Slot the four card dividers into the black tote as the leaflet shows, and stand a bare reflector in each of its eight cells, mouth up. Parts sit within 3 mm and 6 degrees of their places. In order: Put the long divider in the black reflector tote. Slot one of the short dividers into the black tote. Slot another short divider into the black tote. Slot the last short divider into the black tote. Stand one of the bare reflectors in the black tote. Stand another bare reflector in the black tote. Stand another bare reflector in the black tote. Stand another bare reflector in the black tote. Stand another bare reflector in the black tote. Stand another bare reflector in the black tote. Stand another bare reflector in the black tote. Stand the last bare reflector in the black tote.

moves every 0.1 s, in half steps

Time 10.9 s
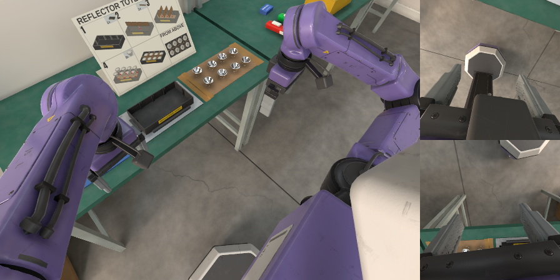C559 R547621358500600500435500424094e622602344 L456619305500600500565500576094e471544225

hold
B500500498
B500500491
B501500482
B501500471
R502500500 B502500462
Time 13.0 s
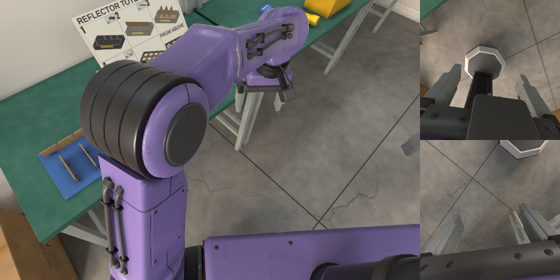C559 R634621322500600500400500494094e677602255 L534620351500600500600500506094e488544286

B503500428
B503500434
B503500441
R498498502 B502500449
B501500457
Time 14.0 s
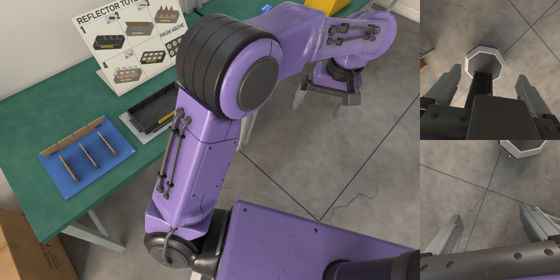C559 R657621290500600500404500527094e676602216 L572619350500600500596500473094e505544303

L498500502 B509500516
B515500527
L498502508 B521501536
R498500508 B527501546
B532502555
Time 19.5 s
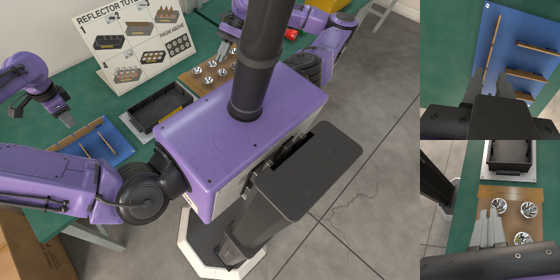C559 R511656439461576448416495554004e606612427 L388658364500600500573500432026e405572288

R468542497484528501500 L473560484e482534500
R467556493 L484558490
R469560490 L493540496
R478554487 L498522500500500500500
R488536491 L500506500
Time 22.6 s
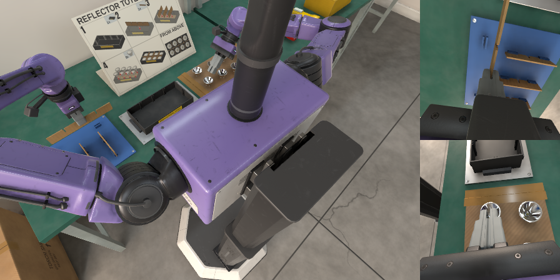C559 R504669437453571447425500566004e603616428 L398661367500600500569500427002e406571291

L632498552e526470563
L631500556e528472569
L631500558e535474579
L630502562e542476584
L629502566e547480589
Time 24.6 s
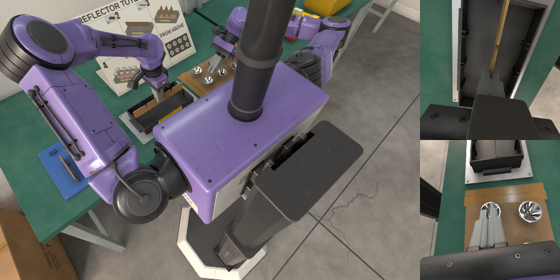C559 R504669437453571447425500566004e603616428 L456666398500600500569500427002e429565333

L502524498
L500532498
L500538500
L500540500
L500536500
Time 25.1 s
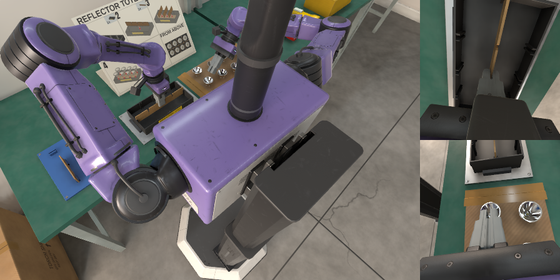C559 R504669437453571447425500566004e603616428 L456674398500600500569500427002e429568336

L500524500
hold
hold
hold
L500502500500500500524
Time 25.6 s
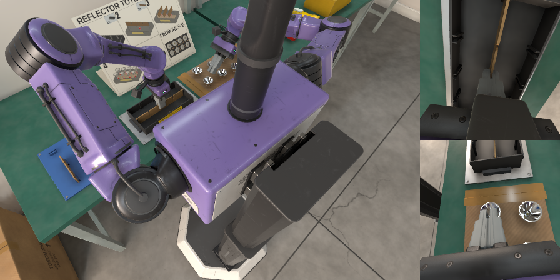C559 R504669437453571447425500566004e603616428 L457676398500600501569501427002e429569337

hold
hold
hold
L498496498
L498480498
L498462498
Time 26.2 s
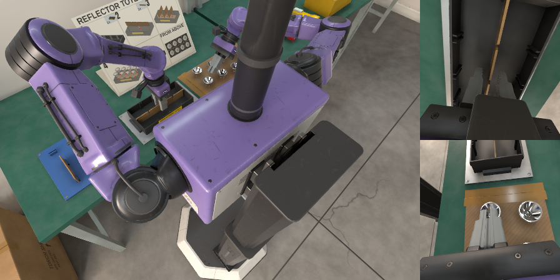C559 R504669437453571447425500566004e603616428 L456675397500600500569501427026e429569337

L492442490500498500500e490474467
L486436481500494500500e487468456
L479448473500480500500e489468457
L476468470500466500500
L469486463500456500500
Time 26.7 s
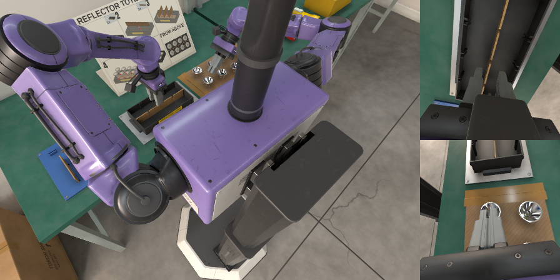C559 R504669437453571447425500566004e603616428 L454665395500600501573501431026e428562329

L464496458498450500500
L459498453498450500500
L456500448498450500500
L456500446500450500500
L456500446500450500500
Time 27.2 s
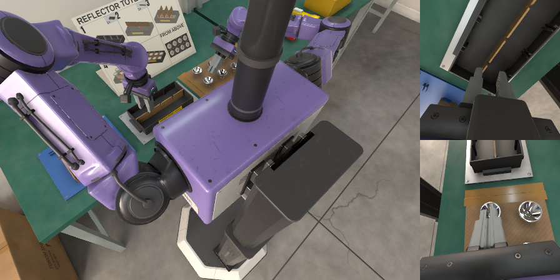C559 R504669437453571447425500566004e603616428 L445664384500600500593500463026e428557321

L456500446500450500500e497478456
L456500448500448500500e496480458
L456500448500450500500
L456500448500450500500
L456500446498450500500
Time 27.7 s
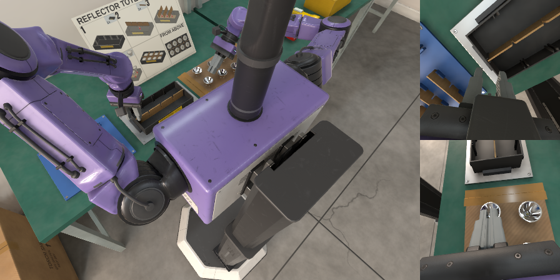C559 R504669437453571447425500566004e603616428 L437664374500600501600500499026e428552313

L456500446498450500500
L456500448498448500500
L456500448500450500500
L456500448500450500500
L458500446500450500500
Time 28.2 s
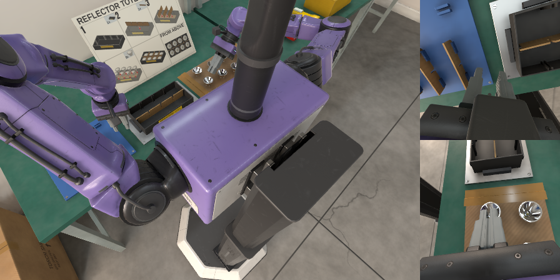C559 R504669437453571447425500566004e603616428 L428665363500600501594500534026e429548305

L458500446498450500500e507488465
L458500448498450500500e507490469
L462502455498452500500e507492477
L469508465500458502500e506494489
L477522475500472502500e501500504
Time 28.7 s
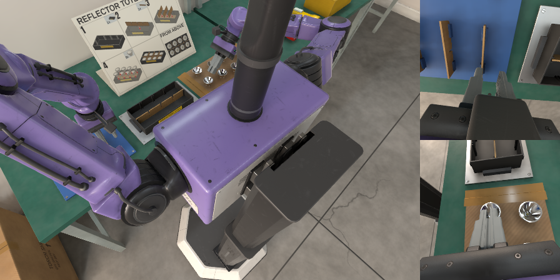C559 R504669437453571447425500566004e603616428 L420665353500600500577500564026e431546299

L486532481
L492528488
L495516493
L498506498500500500500
hold
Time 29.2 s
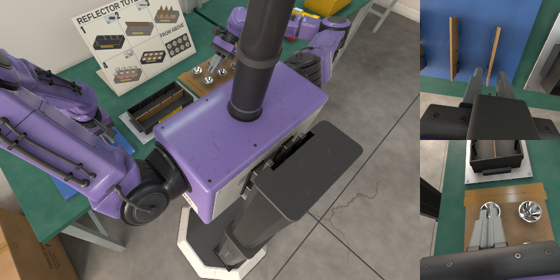C559 R504669437453571447425500566004e603616428 L417669350500600500573500569026e430547301

hold
hold
L500514500
L500528500
L500540500
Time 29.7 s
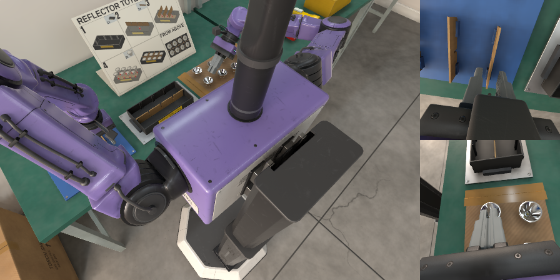C559 R504669437453571447425500566004e603616428 L418671351500600500573500569026e429548303

L502542500
L500530500
L500516500
L500504500
hold
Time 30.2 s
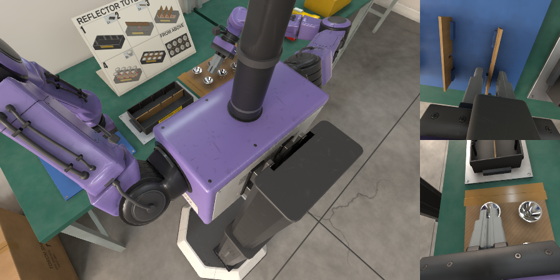C559 R504669437453571447425500566004e603616428 L418677351500600500573500569026e428550308

hold
L500500500500500500474
hold
hold
hold
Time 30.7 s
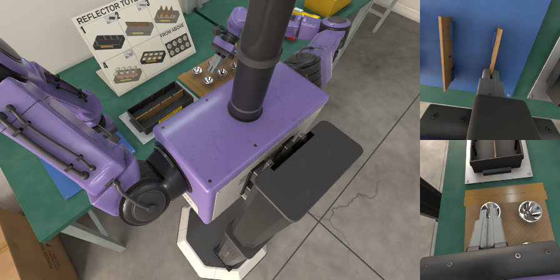C559 R504669437453571447425500566004e603616428 L418677351500600500573500569002e428550308

L500492500
L500478500
L502454502
L504430503
L516422513
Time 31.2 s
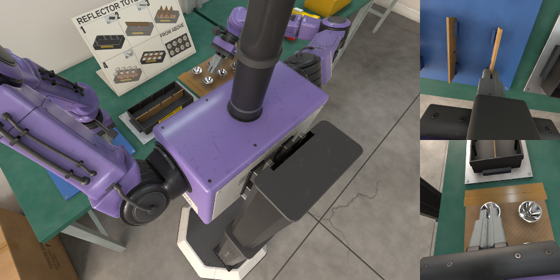C559 R504669437453571447425500566004e603616428 L418669351500600500573500569002e430548303

L534430532e528478473
L558450555e528486512
L576472577
L588490590
L595498595
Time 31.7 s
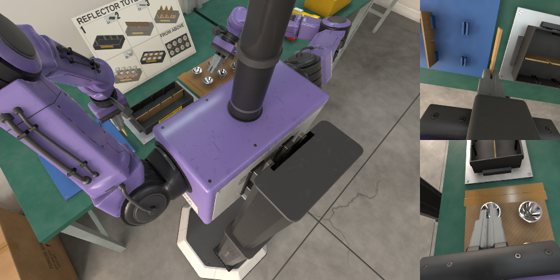C559 R504669437453571447425500566004e603616428 L431661364499600499573501569002e437544305

L596502598
L598502596
L598502596e541520578
L598502596
L596504598
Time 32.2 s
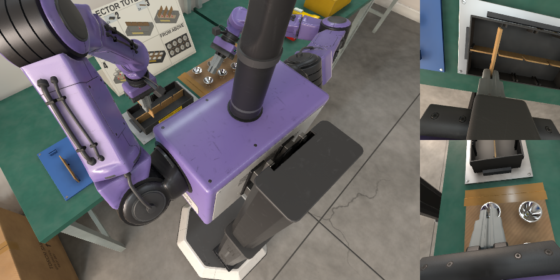C559 R504669437453571447425500566004e603616428 L448661381499600499573501569002e446547322

L596504598
L595504595
L590506588e541538566
L573514572e521540555
L549524549e503538544
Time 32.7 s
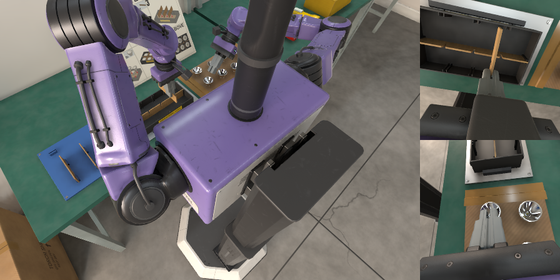C559 R504669437453571447425500566004e603616428 L468662401499600499573501569002e455554336

L523526527
L508520510
hold
L500502500
L500500500
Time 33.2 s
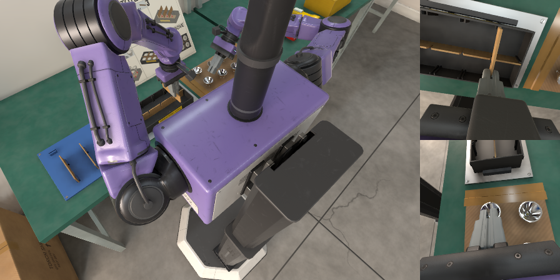C559 R504669437453571447425500566004e603616428 L470665403500600500573500569002e455557340

hold
L500502500
L500508500
L500514498e491508506
L500520498e486514509
L500524498e483516511
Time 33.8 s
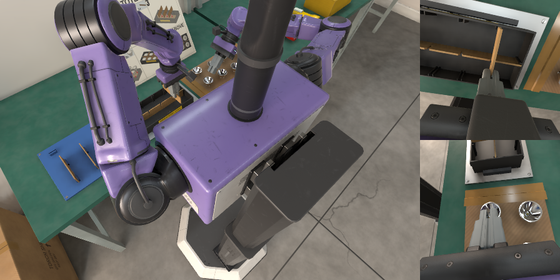C559 R504669437453571447425500566004e603616428 L470667403500600500573500569002e454558341

L498532500e489518514
L500538500e494520517
L500540500e496522518
L500536500e495522515
L500524500e494514509
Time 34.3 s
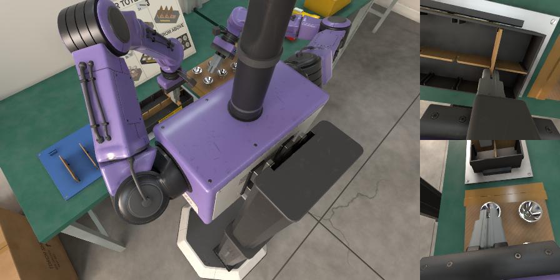C559 R504669437453571447425500566004e603616428 L470674403500600500573500569002e452563344

hold
hold
hold
L500502500500500500524
hold
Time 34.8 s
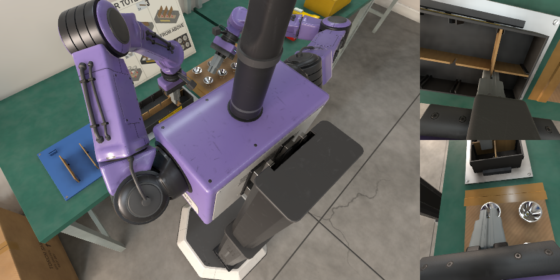C559 R504669437453571447425500566004e603616428 L470676403500600500573500569010e451564345

hold
hold
L500496498
L500484498
L498466498
L489444492
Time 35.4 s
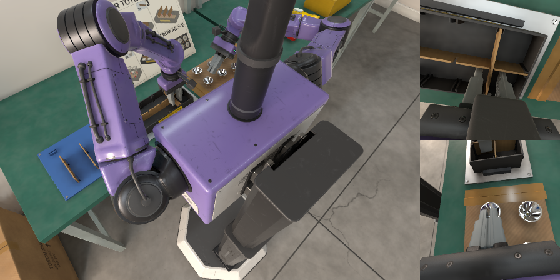C559 R504669437453571447425500566004e603616428 L470674403500600500573500569026e451562344

L478432479
L453444453
L431466430e452458435
L412488412e443464429
L403498404e438470424
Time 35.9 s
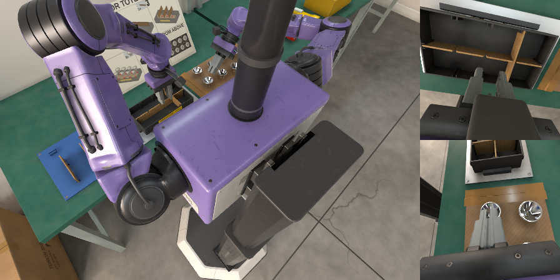C559 R504669437453571447425500566004e603616428 L460664394500600501573500569026e445554332

L402500402e443474421
L402500400e444478417
L402500400
L400500400
L398502401
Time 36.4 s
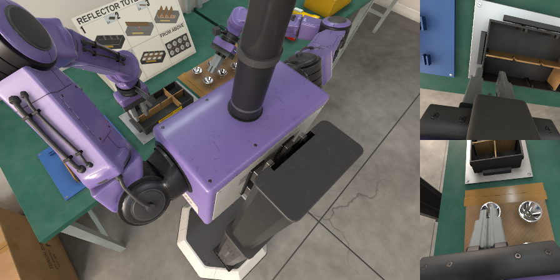C559 R504669437453571447425500566004e603616428 L440664374500600501573499569026e433549315

L398502401e456496407
L400502402e457502403
L400500400e462506400
L400500400e468510399
L400502400e475512403
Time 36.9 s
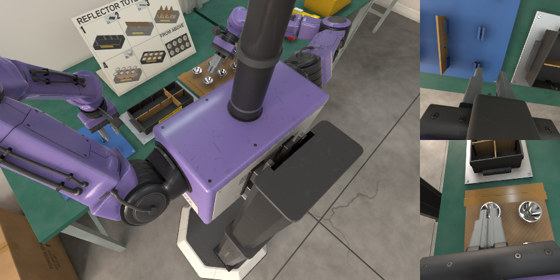C559 R504669437453571447425500566004e603616428 L420664354501600501573499569026e425549294

L409506409e479516414
L421512420e482518431
L442524443
L464532466
L483528484
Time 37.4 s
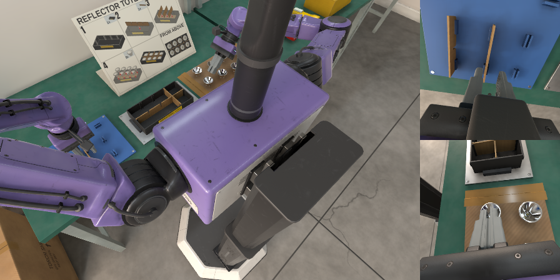C559 R504669437453571447425500566004e603616428 L406667339501600501573499569026e421553281

L493516494
hold
hold
hold
L500514500
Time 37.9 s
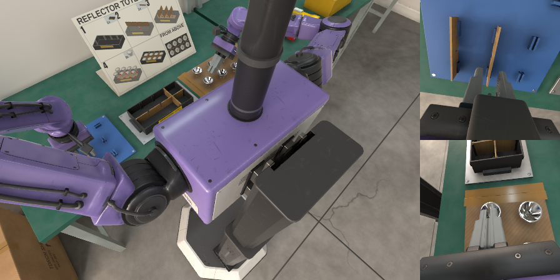C559 R504669437453571447425500566004e603616428 L405669338500600500573500569026e420554282

L502528502
L502540502
L500542500
L500530500
L500516498
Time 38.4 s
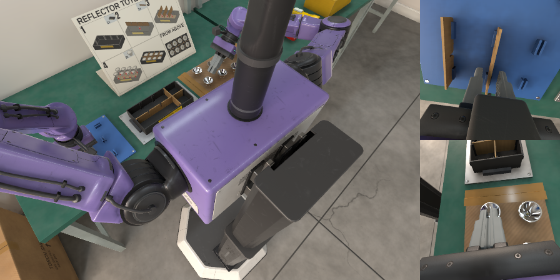C559 R504669437453571447425500566004e603616428 L405676339500600500573500569026e417555288

hold
hold
hold
L500500500500500500474
hold
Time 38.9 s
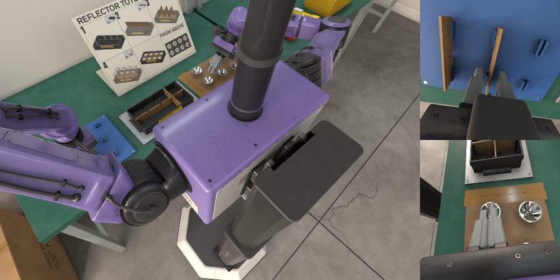C559 R504669437453571447425500566004e603616428 L405677339500600500573500569011e417556288

hold
hold
L500498500
L500484500
L500466500e512492472
L502440502e523484458
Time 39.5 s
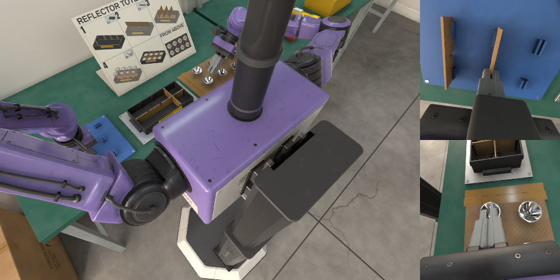C559 R504669437453571447425500566004e603616428 L405676339500600500573500569002e418555287

L509422508e530478453
L527424526e533474480
L551440549e530474514
L575464573e525476554
L588484590e522482580
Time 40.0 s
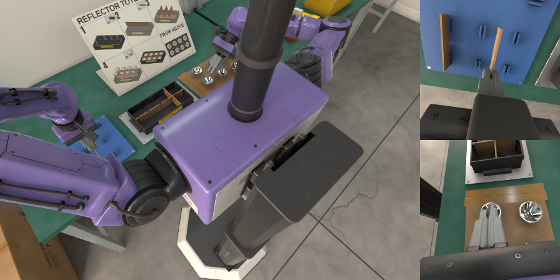C559 R504669437453571447425500566004e603616428 L411661345499600500573500569002e424550285

L597496596e523486595
L600500598e526492601
L602502599e532496601
L602502601e535500599
L602504601e539506598
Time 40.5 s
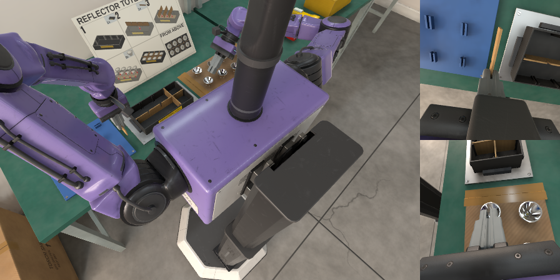C559 R504669437453571447425500566004e603616428 L431661365499600499573501569002e431547305

L602502601e542510594
L602504599e546514593
L600504598e549520590
L597506596e550524584
L588508588e546526575
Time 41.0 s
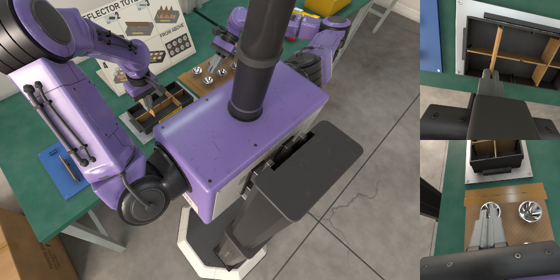C559 R504669437453571447425500566004e603616428 L451662385499600499573501569002e440550324

L566518565
L541526539
L519524518
hold
hold
